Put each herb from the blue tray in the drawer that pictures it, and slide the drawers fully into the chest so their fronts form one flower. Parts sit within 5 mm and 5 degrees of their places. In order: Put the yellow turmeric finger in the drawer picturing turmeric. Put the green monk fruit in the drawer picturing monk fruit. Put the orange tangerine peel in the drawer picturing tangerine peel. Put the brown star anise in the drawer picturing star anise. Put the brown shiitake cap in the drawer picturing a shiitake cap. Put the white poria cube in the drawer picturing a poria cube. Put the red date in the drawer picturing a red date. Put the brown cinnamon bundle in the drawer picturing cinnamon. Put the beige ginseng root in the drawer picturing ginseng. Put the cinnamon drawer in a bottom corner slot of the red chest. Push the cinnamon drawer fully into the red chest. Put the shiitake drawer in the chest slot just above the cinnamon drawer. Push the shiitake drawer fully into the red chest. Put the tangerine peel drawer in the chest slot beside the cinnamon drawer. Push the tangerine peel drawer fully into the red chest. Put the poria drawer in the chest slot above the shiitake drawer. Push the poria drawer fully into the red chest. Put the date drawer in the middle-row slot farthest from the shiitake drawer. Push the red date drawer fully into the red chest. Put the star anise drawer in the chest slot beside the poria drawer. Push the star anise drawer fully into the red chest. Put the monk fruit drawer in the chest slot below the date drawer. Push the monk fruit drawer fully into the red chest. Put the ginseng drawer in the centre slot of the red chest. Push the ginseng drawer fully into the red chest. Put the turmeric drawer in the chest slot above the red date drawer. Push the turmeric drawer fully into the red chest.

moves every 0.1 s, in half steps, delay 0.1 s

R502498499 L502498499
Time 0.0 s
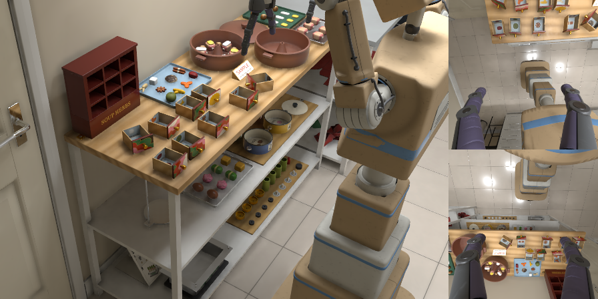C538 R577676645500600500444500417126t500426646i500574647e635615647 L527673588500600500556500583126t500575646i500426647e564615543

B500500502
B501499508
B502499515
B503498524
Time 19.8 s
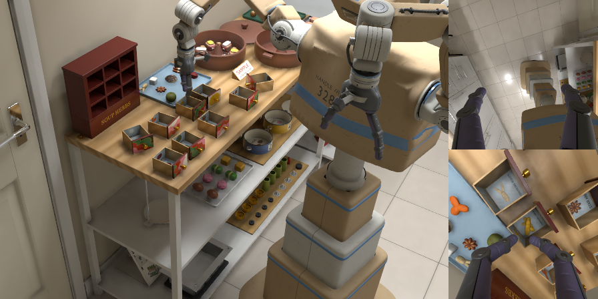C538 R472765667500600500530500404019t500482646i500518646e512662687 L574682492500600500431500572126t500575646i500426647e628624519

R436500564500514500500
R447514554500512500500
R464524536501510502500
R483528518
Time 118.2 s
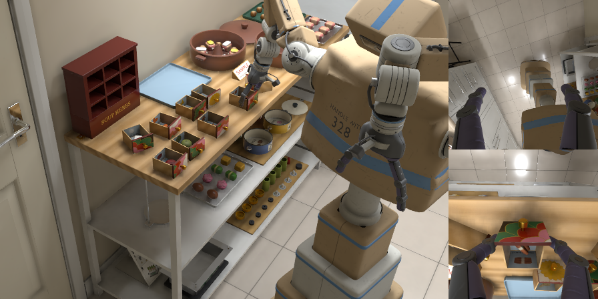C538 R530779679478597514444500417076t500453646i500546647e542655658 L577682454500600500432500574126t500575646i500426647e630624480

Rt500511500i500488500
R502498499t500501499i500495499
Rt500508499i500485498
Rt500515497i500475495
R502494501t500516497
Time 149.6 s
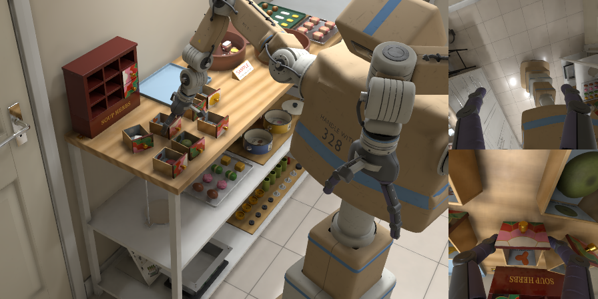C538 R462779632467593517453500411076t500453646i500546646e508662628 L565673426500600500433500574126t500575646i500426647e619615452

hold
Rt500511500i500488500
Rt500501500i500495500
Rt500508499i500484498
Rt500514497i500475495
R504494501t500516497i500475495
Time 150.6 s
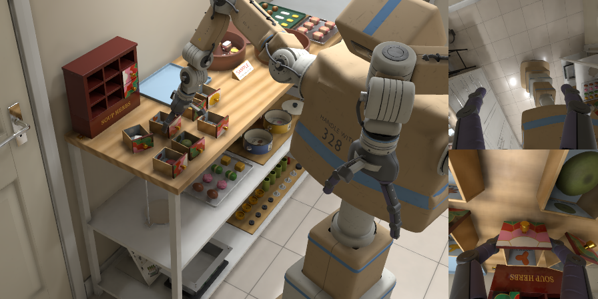C538 R462777632467593517453500411062t500461646i500540646e508661628 L565673426500600500433500574126t500575646i500426647e619615452

R504434501
R496428499
R484432500501500502500
R464450497502500507500
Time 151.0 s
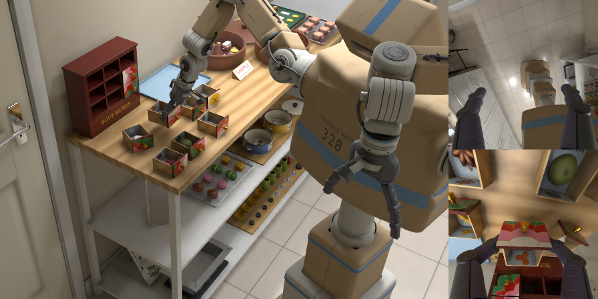C538 R461765632466593518453500411062t500461646i500540646e513652627 L565673426500600500433500574126t500575646i500426647e619615452

R439470495504500509500
R422488496505500512500
R411496500507500512500
R419500508506500510500
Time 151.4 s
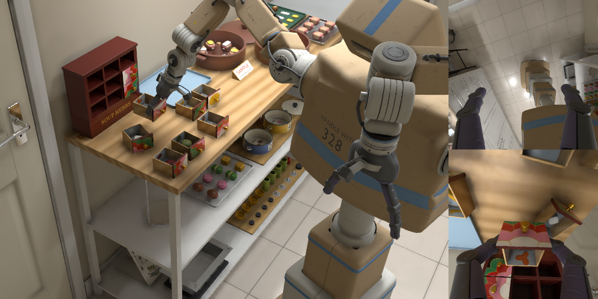C538 R447760631461590520454499411062t500461646i500540646e511652626 L564673426500600500433500574126t500575646i500426647e618615452

R433502518504500507500
R451502522
R465500522
R479498515
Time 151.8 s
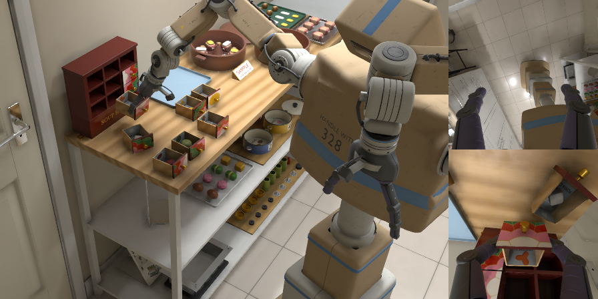C538 R434761635458588522454500411062t500461646i500540646e505660625 L564673426500600500433500574126t500575646i500426647e619615452

hold
hold
R504496499
hold
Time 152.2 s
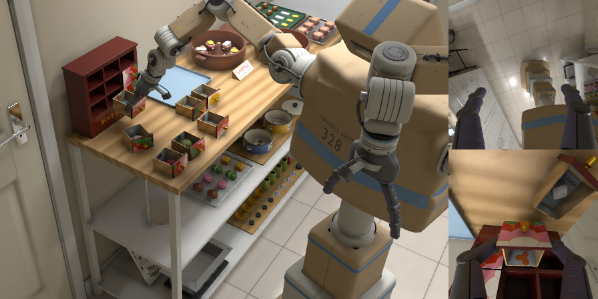C538 R432761636457588522454500411062t500461646i500540646e504662625 L565673426500600500433500574126t500575646i500426647e619615452

R499498502499500502500
R494498507499498504500
R491498510
R491498510
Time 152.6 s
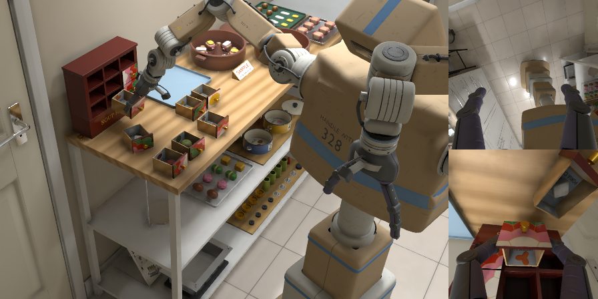C538 R431761637456587522454499411062t500461646i500540646e504663625 L565673426500600500433500574126t500575646i500426647e619615452

R494498509
R494500509
R491498510499500498500
R487492509497504495500
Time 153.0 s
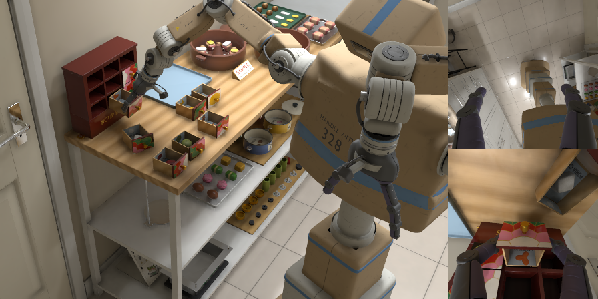C538 R428762639456587521454499411062t500461646i500540646e503664625 L565673426500600500433500574126t500575646i500426647e619615452

R480486507496508491500
R469482508493512488500
R471486509493512488500
R475488510
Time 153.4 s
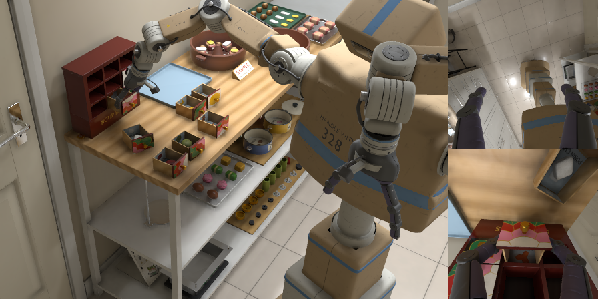C538 R423760641463591520449499414062t500461646i500540646e499670623 L565673426500600500433500574126t500575646i500426647e619615452

R471484515499504502500e475582479
R482488522501504502500e476582475
R493500519498502499500e472562464
R499504504499498496500e473530462
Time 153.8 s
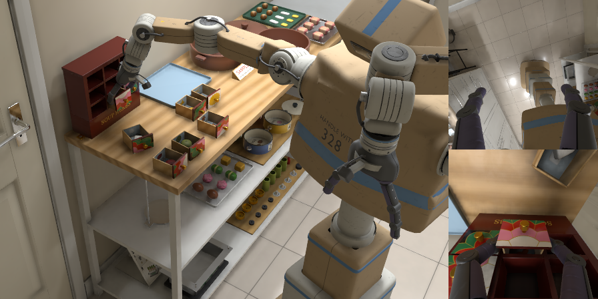C538 R417759645465592520446498416062t500461646i500539647e494685619 L564672426500600500432500574126t500575646i500426647e618615453

R505504497
R507498498
R506496500502502501500
hold
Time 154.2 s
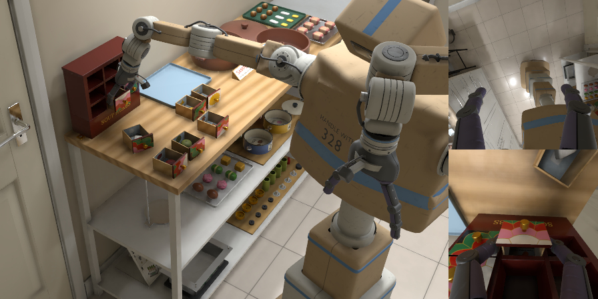C538 R417760645467592519447499415062t500461646i500539646e491689615 L565673426500600500433500574126t500575646i500426647e619615452

hold
R507496498500500500500
Rt500509499i500486498
Rt500501500i500499500
Rt500498500i500502500
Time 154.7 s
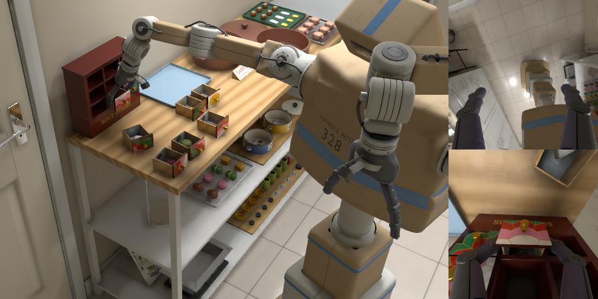C538 R417760645467592520447499415063t500460646i500540647e491689615 L565673426500600500433500574126t500575646i500426647e618615452

Rt500496500i500504500
Rt500490500i500510500
Rt500487500i500512500
Rt500491500i500508500
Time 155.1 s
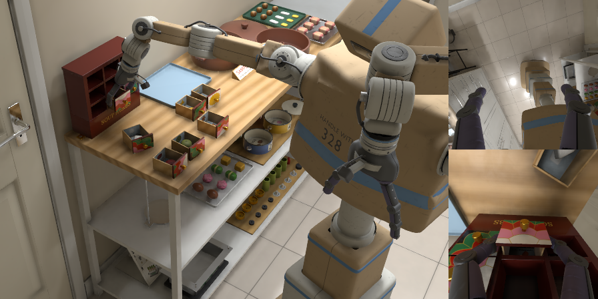C538 R417760645467592520447499416077t500453646i500546647e491689615 L564673426500600500433500574126t500575646i500426647e618615452

Rt500497500
hold
hold
R505490505501500504500
R513488497
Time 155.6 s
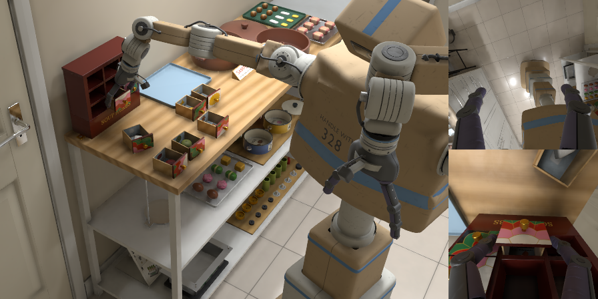C538 R417760645467592520447499416088t500447646i500552647e491689615 L565673426500600500433500574126t500575646i500426647e619615452

R508476486504496507500e528442536 Le491502502
R528490464500490500500e526398527
R551504455496488493500e523400516
R548506457496484491500e515440506
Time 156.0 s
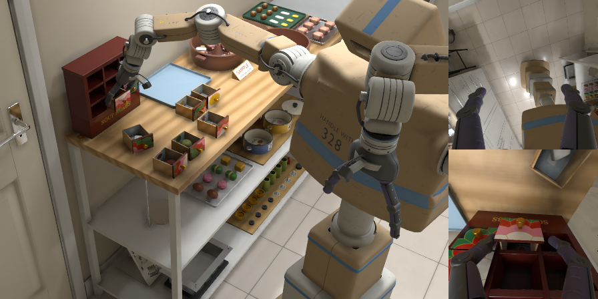C538 R420758641465591520450500414088t500447646i500552647e496678620 L565672427500600500433500574126t500575646i500426647e618615452

R516492461499478498500
R493488473500478500500
R478490488500482500500
R475494502500490500500
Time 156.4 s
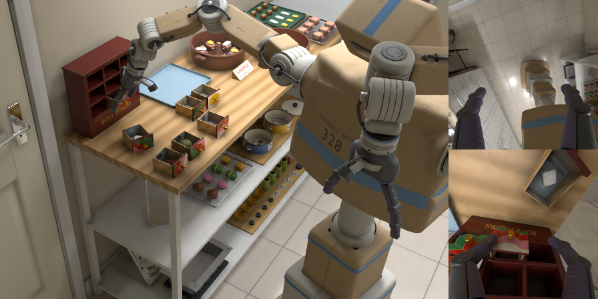C538 R421757634464592515462500408088t500447646i500552647e498669621 L565672426500600500433500574126t500575646i500426647e618615453

R480496513
R483496518
R485494517
R490496508
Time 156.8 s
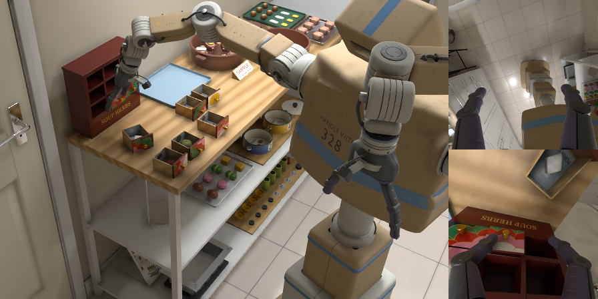C538 R416757637464592514464500407088t500447646i500552647e494675618 L564673426500600500433500574126t500575646i500426647e618615452

R495496503
hold
hold
R502494501t500502500i500499500
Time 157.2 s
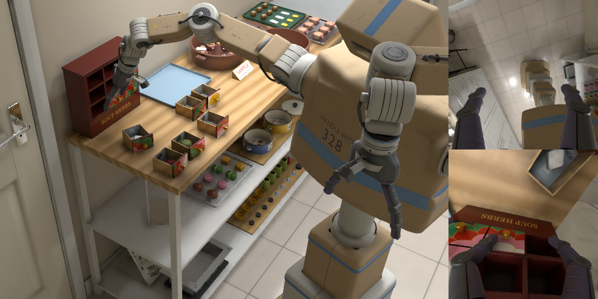C538 R415757637465593514463500407088t500448646i500552647e491674615 L565673426500600500433500574126t500575646i500426647e618615452

R510494494t500506500i500495500
R522494487e517500521
R535496478500500500500t500504500i500495500e525492529
R541496471500504500500t500502500i500494500e523484524
